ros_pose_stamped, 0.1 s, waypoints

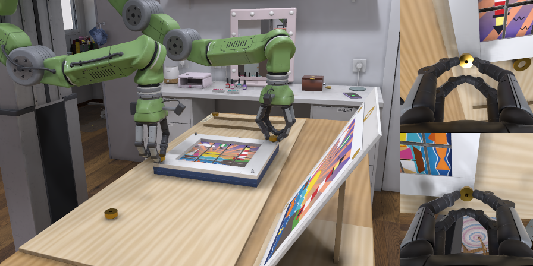R 387 -144 60, 0 0 -100, 9 -100 0, 19, tips 18 -16 146, 18 18 146, -18 4 142, -18 -6 142. L 651 116 59, 0 0 -100, -99 16 0, 19, tips 19 17 146, 18 -18 146, -18 -6 142, -18 5 142. Base. Camera 851 -983 400, -35 89 -29, 93 36 -3
right_pose: {position: {x: 0.3867, y: -0.1441, z: 0.0603}, orientation: {x: 0.999, y: 0.043, z: 0.001, w: 0.000}}
right_gripper: {position: 0.0188}
right_thumb: {thumb_x: 0.0182, thumb_y: -0.0165, thumb_z: 0.1463}
right_index: {index_x: 0.0184, index_y: 0.0184, index_z: 0.1461}
right_middle: {middle_x: -0.0184, middle_y: 0.0044, middle_z: 0.1421}
right_ring: {ring_x: -0.0184, ring_y: -0.0064, ring_z: 0.1424}
left_pose: {position: {x: 0.6510, y: 0.1162, z: 0.0587}, orientation: {x: -0.646, y: 0.763, z: 0.001, w: 0.001}}
left_gripper: {position: 0.0189}
left_thumb: {thumb_x: 0.0187, thumb_y: 0.0168, thumb_z: 0.1461}
left_index: {index_x: 0.0184, index_y: -0.0181, index_z: 0.1460}
left_middle: {middle_x: -0.0184, middle_y: -0.0057, middle_z: 0.1419}
left_ring: {ring_x: -0.0184, ring_y: 0.0047, ring_z: 0.1419}
base: {forward: 0.0000, left: 0.0000, turn_left: 0.000}

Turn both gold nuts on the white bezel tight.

right_pose: {position: {x: 0.3871, y: -0.1401, z: 0.0598}, orientation: {x: 0.998, y: -0.071, z: 0.000, w: 0.000}}
right_gripper: {position: 0.0042}
right_thumb: {thumb_x: 0.0182, thumb_y: 0.0011, thumb_z: 0.1388}
right_index: {index_x: 0.0184, index_y: -0.0061, index_z: 0.1356}
right_middle: {middle_x: -0.0184, middle_y: -0.0072, middle_z: 0.1360}
right_ring: {ring_x: -0.0184, ring_y: 0.0052, ring_z: 0.1368}
left_pose: {position: {x: 0.6558, y: 0.1144, z: 0.0590}, orientation: {x: -0.561, y: 0.828, z: 0.001, w: 0.001}}
left_gripper: {position: 0.0052}
left_thumb: {thumb_x: 0.0184, thumb_y: -0.0038, thumb_z: 0.1371}
left_index: {index_x: 0.0184, index_y: 0.0114, index_z: 0.1324}
left_middle: {middle_x: -0.0184, middle_y: 0.0098, middle_z: 0.1339}
left_ring: {ring_x: -0.0184, ring_y: -0.0108, ring_z: 0.1338}
base: {forward: -0.0001, left: 0.0000, turn_left: 0.000}
